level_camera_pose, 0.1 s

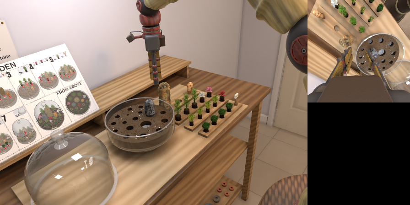R -32 425 918, 0 100 -1, 2 -1 -100, 45. Camera 644, -5 51 86, 100 9 0
R492606479500600499502499400045

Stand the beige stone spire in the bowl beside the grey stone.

R497609490500600500502500400066
